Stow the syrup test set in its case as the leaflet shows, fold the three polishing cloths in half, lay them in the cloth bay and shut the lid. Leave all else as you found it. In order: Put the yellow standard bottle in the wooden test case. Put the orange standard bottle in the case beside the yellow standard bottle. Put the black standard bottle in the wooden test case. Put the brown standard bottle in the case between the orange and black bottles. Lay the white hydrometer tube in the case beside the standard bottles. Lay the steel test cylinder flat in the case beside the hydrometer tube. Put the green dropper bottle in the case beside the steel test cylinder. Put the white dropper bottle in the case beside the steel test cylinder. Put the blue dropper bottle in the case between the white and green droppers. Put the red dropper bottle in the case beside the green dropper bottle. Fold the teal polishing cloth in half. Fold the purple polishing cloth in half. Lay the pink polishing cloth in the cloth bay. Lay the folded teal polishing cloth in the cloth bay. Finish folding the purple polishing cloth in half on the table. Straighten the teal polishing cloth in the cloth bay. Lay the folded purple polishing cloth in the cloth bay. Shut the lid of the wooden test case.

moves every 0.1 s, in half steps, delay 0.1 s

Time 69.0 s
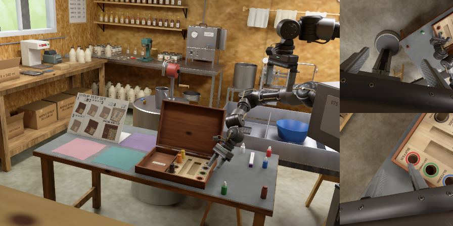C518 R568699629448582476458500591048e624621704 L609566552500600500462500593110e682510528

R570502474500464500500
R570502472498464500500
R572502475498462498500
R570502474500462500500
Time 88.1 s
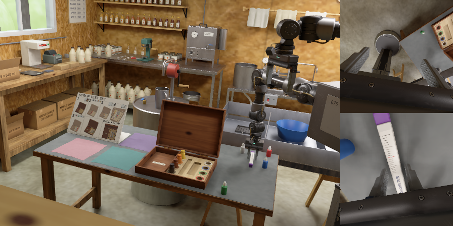C518 R646724713500600500405500530037e644591721 L609566552500600500462500593110e682510528

hold
hold
R500498500500500500497
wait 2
R500500500500500500497
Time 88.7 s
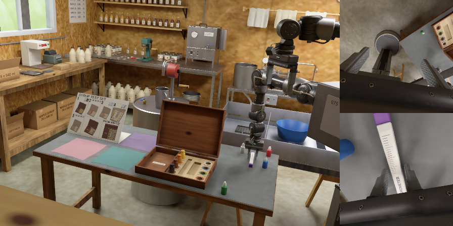C518 R646724713500600500405500530033e644591721 L609566552500600500462500593110e682510528

hold
R500500500500500500497
hold
R500500500500500500497
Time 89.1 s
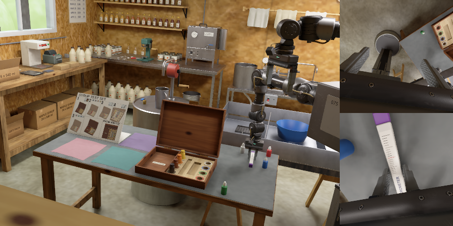C518 R646724713500600500405500530028e644591721 L609566552500600500462500593110e682510528

hold
R500498500500500500497
hold
R500498500500500500497
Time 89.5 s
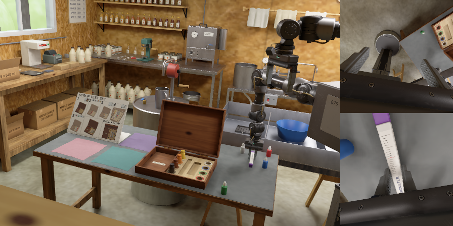C518 R645724713500600500405500530022e644591721 L609566552500600500462500593110e682510528

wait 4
R502496498
R502488498
R502478500
R500468500
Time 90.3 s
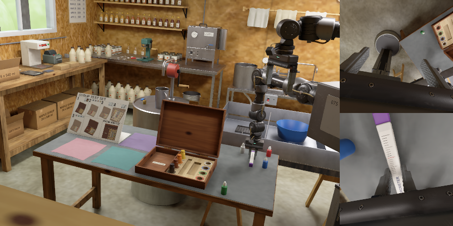C518 R646723713500600500405500530022e644590721 L609566552500600500462500593110e682510528

R498458498
R496450494
R490446484
R482446474
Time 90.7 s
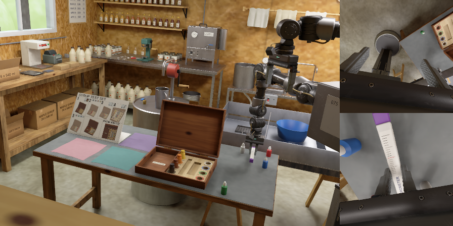C518 R645714713500600500405500530022e646583721 L609566552500600500462500593110e682510528

R472450462
R462454450
R454462440e508488500
R448470432
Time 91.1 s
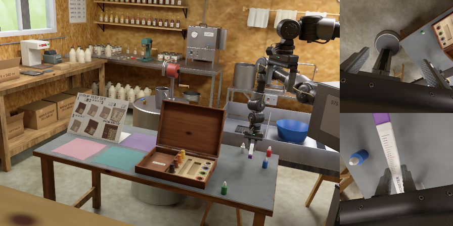C518 R639704705500600500405500530022e647575720 L609566552500600500462500593110e682510528

R445480428500502500500
R445488424
R445494422500502500500
R443498422500502500500
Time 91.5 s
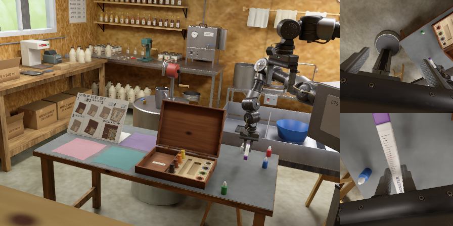C518 R628701690500600500405500531022e646578720 L609566552500600500462500593110e682510528

R443498422
R443498422500502500500
R443498422500502500500
R443498420500502500500
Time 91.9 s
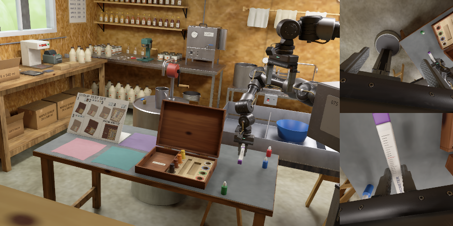C518 R617700675500600500405500532022e640591719 L609566552500600500462500593110e682510528

R443498420500502500500
R443498424
R438498432500502500500e442562450
R432498444e442540450
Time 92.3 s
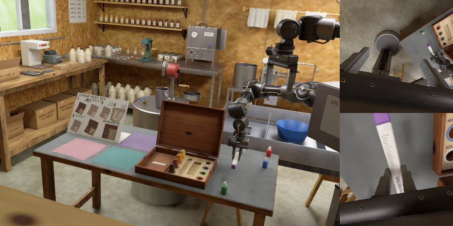C518 R607700661500600500406500533022e630608712 L609566552500600500462500593110e682510528

R426498459e446520454
R420500475e450504458
R414500491500502502500e456488466
R408500503e458480468
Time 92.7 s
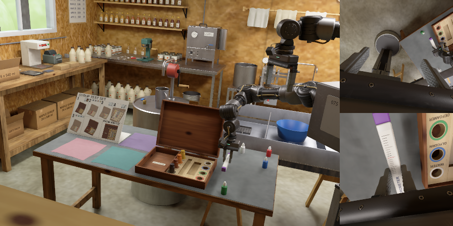C518 R592700652501600500406501534022e619614702 L609566552500600500462500593110e682510528

R408502511e458478466
R406502511e458484462
R404500513e460496458
R404500511e458502452
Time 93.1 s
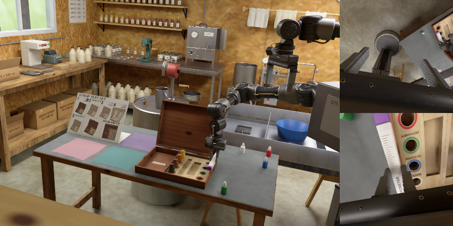C518 R571700654500600499406500535022e611610696 L609566552500600500462500593110e682510528

R408500511
R412500511
R422500509
R436500508
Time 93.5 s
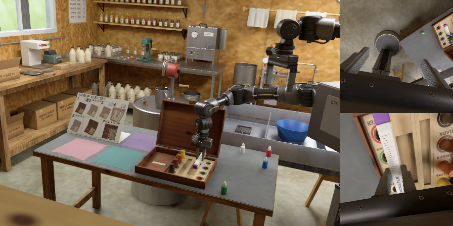C518 R552701656500600499406500535022e603610685 L609566552500600500462500593110e682510528

R458502506
R472500504
R488500502
hold
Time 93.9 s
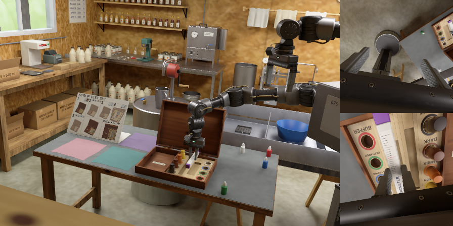C518 R544701657500600499406500535022e598611677 L609566552500600500462500593110e682510528

hold
hold
R500500502
R496502506
R492506512
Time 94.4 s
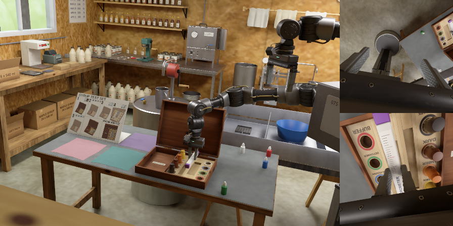C518 R544701657500600499406500535022e597611677 L609566552500600500462500593110e682510528

R488508518
R484510524
R480512528502500500500
R478516530
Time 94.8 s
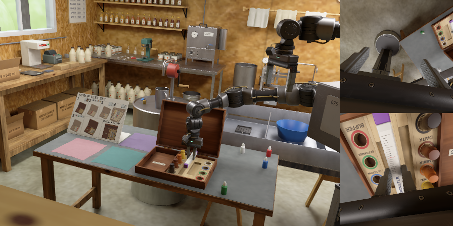C518 R542703661500600499406500535022e596612674 L609566552500600500462500593110e682510528

R480518530e480504458
R484520526500500498500e482506454
R486518520
R492522512
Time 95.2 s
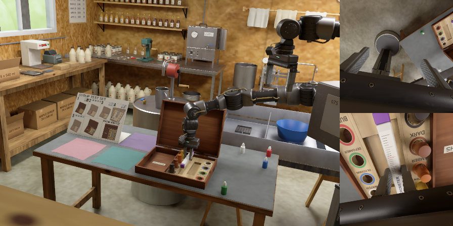C518 R538706667501600500406501535022e593613666 L609566552500600500462500593110e682509528

R494522508
R498524504
R500522500502498502500e500516486
R500520500e502510496
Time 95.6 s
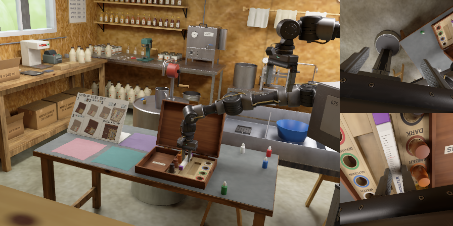C518 R536711669501600500406501535022e591617658 L609566552500600500462500593110e682510528

R500516500e502508494
R500512500e500508490
R500508500e500502498
hold
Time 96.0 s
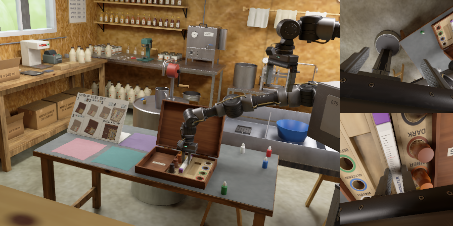C518 R536714668500600501406500534022e592619656 L609566552500600500462500593110e682510528

hold
hold
hold
R500500500498502500500
R500502500
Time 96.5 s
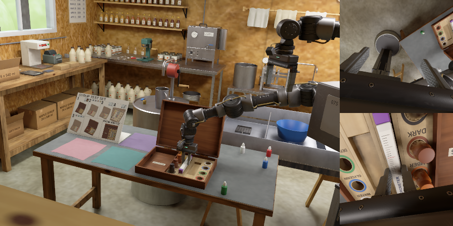C518 R536715669500600501406500534022e592619657 L609566552500600500462500593110e682510528

R500504500
R500506498
R500508498
R500510500
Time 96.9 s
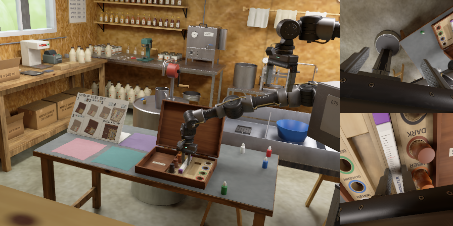C518 R536716669500600500406500535022e592620655 L609566552500600500462500593110e682510528

R500510500
R500510500
R500506500
R500504500
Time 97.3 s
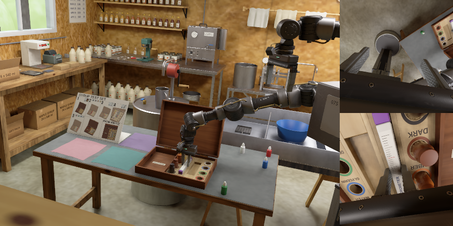C518 R536718668500600500406500535022e592623653 L609566552500600500462500593110e682510528

hold
hold
hold
R502500500500500500510
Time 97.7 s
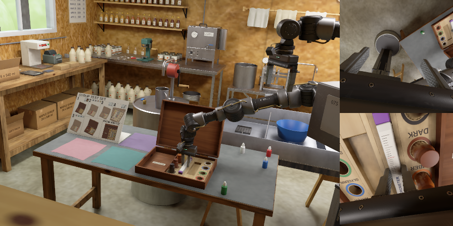C518 R536719669500600500406500535022e592623652 L609566552500600500462500593110e682510528

hold
hold
R500498500
hold
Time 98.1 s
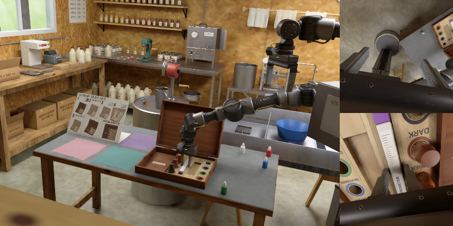C518 R536719669500600500406500535032e592623652 L609566552500600500462500593110e682510528

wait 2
R500496500e500492512
R500490500e498482524
R502478500e498468538
R502468498e500460544
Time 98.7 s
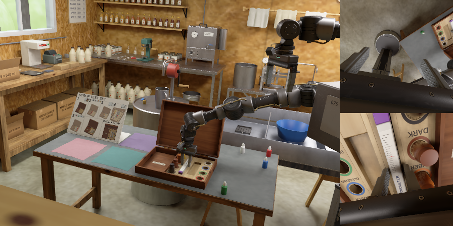C518 R536717669500600500406500535032e592622655 L609566552501600500462500593110e682510528

R506458498
R508452496
R518452498498502500500
R532458496496504500503
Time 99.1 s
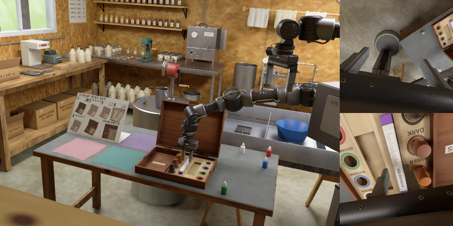C518 R537709668500600500406500535032e592613665 L609566552500600500462500593110e682510528

R548464496496508502500
R564470494494510504506
R578476493492512504500
R590482491492514504503
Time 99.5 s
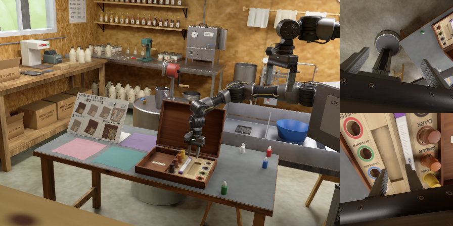C518 R547702668498600497408499540038e600606682 L609566552501600500462500593110e682510528

R596486489492516504500
R596486489490516504503
R596486489490516504500
R596488491490514502500
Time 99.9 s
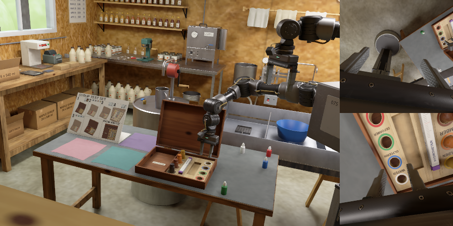C518 R566699666493599492413498550044e613602700 L609566552501600500462500593110e682510528

R596488489490514502500
R596486491490516504505
R592486497490516506500
R586488507490516506500
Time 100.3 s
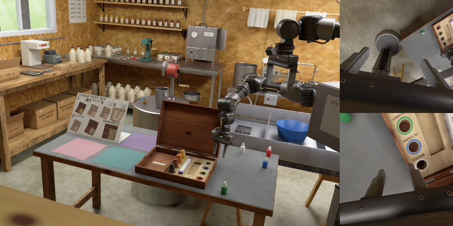C518 R585696664489599487419499559049e627599711 L609566552501600500462500593110e682510528

R576490521490518506500
R566492536490518510500
R554496558490520512500
R543498572488522514500e598460535
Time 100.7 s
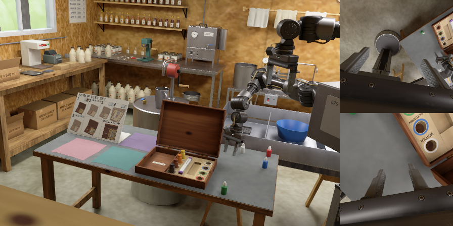C518 R599695669481597483427498568049e642593720 L609566552501600500462500593110e682510528

R537498582488522516500e602462529
R535498586488522518500
R533498588488522518500
R533496588488522516500
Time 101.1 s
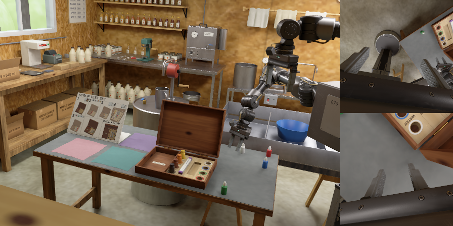C518 R606694685468592479439497579049e661585726 L609566552500600500462500593110e682510528

R533496588488522516500
R533496586488522518500e574492503
R531498588488524518500e572504501
R527498586490522518503e568510500
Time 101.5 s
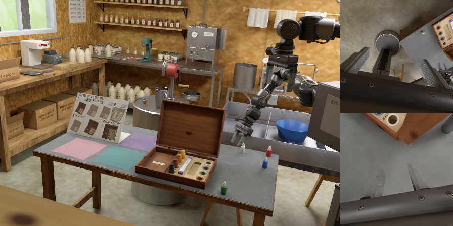C518 R613694703454586477452498588049e677581727 L609566552501600500462500593110e682510528

R513500580490520518500
R495502572490518520500
R470506566490516522500
R450506560490512524500
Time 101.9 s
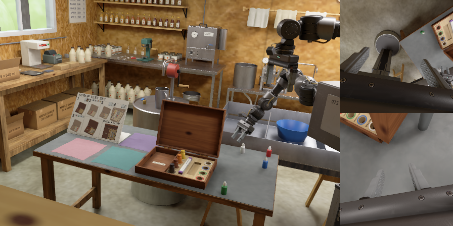C518 R615694719441577478465499594052e687584727 L609566552500600500462500593110e682509528

R430510550492508526500
R418510547492508526503e500590496
R414510543492506526500e514614488
R418510541492506526500e518628478
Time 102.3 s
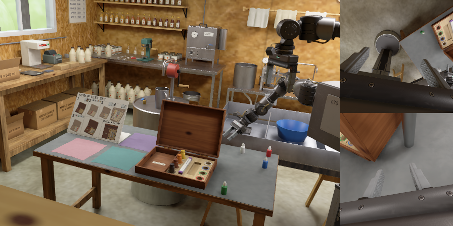C518 R602696728429566477470500595055e687598727 L609566552500600500462500593110e682509528

R430508534494506522500e502614476
R442504528496506518500e492590476
R460504518498504512500e488560482
R474502512498502508500e488538488
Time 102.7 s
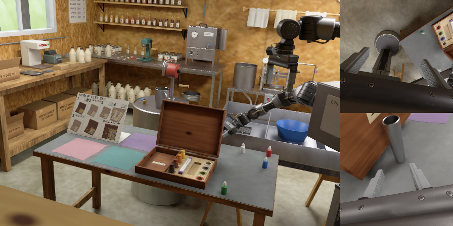C518 R587698736418552477474500596055e689620722 L609566552500600500462500593110e682510528

R488500504
hold
R500498500500502500500
hold
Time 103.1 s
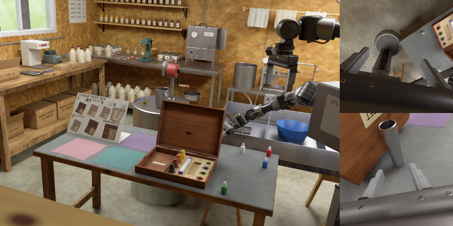C518 R585698737416550477474500597055e687625721 L609566552500600500462500593110e682510528

hold
R496502498
R494504498500500502500
R486508496
R480512494498500504500
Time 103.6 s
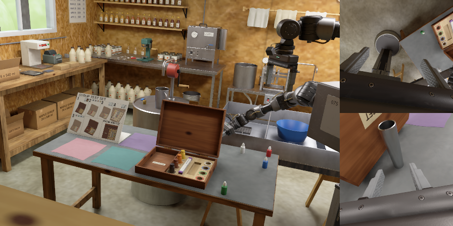C518 R584698737416550478475500597055e687625721 L609566552500600500462500593110e682510528

R470518492498500506500
R466522490498500506500
R462524488500500506500
R462522488500500506500
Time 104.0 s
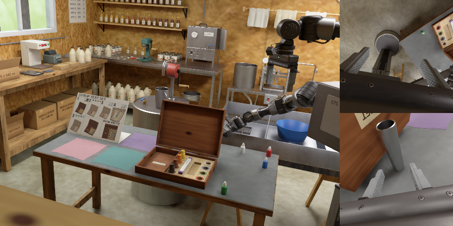C518 R579702735414546477475501597055e683633717 L609566552500600500462500593110e682510528

R464520488498500504500
R466516490498500504500
R468512492
R470508492500500502500
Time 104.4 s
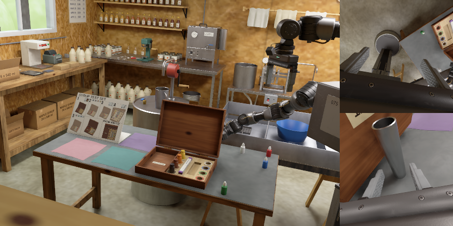C518 R571706733413543477475500597055e675642712 L609566552500600500462500593110e682510528

R470502492
R472500492
R472498492
R476500492
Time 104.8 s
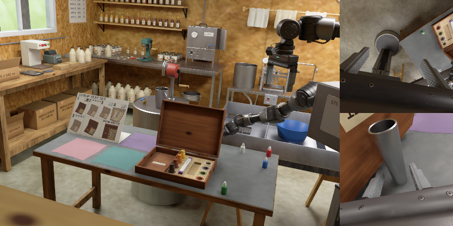C518 R565707731412542477474500597055e669645710 L609566552500600500462500593110e682510528

R478498494
R482500496
R488500496
R492500498
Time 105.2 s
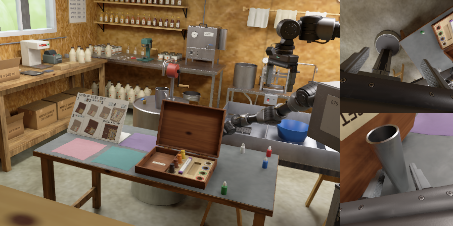C518 R561707730412542477475500597055e665646708 L609566552500600500462500593110e682510528

hold
hold
hold
R500498498500500500494
hold
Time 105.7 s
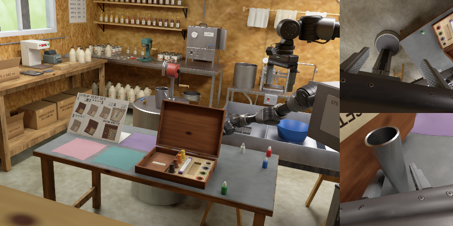C518 R560707730412542477475500597055e663647708 L609566552500600500462500593110e682510528

hold
R500500500500500500494
hold
R500500500500500500494
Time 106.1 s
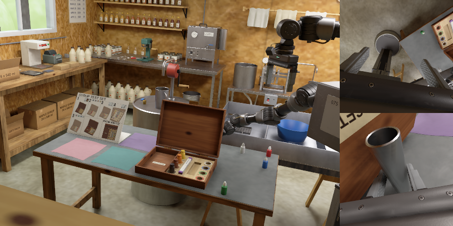C518 R560707730412542477475500597043e663647708 L609566552500600500462500593110e682510528

hold
R500500500500500500494
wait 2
R502498500
R504496500
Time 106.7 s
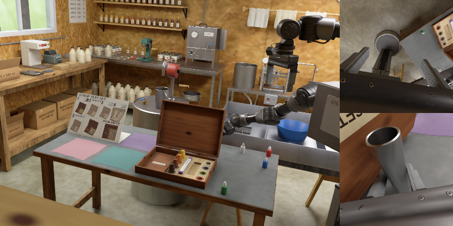C518 R560707730412542477475500597042e663647708 L609566552500600500462500593110e682510528

R508490502
R512486504
R522482506
R530478506
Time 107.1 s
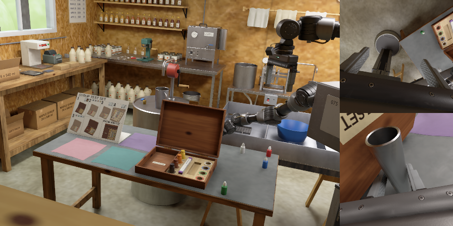C518 R561705730413543477475500597042e665646708 L609566552501600500462500593110e682510528

R540474508
R546472512e550496508
R554472514
R562472514
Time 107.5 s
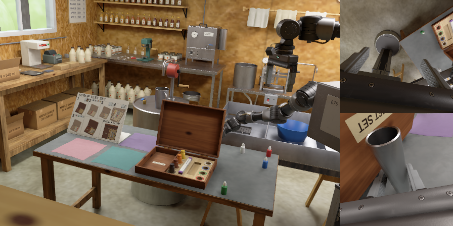C518 R569701733412543477475500597042e674645710 L609566552501600500462500593110e682510528

R568472510500498500500
R568470506502498496500
R572470496502498492500
R576470489504496488500e576478503
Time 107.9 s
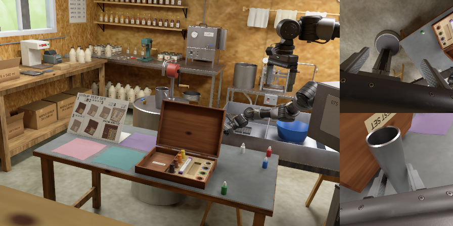C518 R581696735413544477474500597042e687642712 L609566552501600500462500593110e682510528

R580470479504494484500
R582470473506494482500
R584470467506494478500
R584470463506494478500
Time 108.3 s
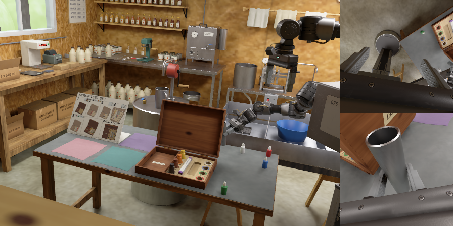C518 R599689730420555476471500596042e703636713 L609566552501600500462500593110e682510528

R578470461508492476500e562432508
R570474458508490476500e550416514
R552482452510488476500e528420518
R536488446512486476500e510438516
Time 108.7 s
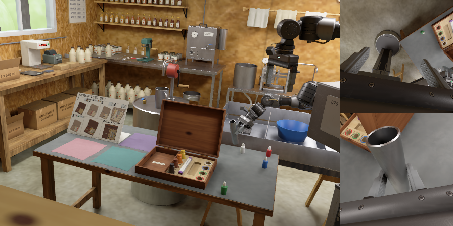C518 R614684723432569476466499594042e716624714 L609566552500600500462500593110e682510528

R514494440514484476500
R498498436514480476500
R488504432516478476500
R486504432516478476500
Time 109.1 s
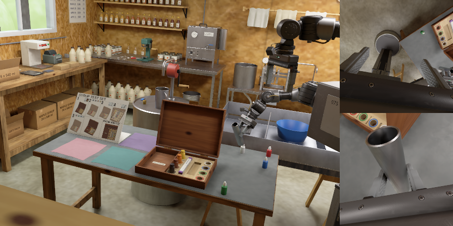C518 R616683711447581476455497589042e714613718 L609566552500600500462500593110e682510528

R485504430516478476500e416470531
R484502432516480476500e402474527
R484502430518478476500
R484502432518478476500
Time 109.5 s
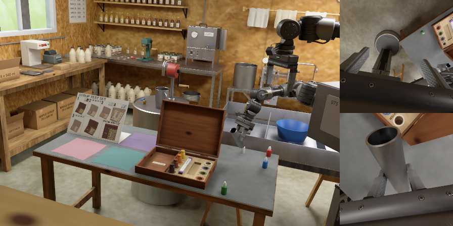C518 R614684699463590479443495582042e698607724 L609566552500600500462500593110e682510528

R484504432516478474500
R482502434516480474500
R478504436518480476500
R472506436520480478500
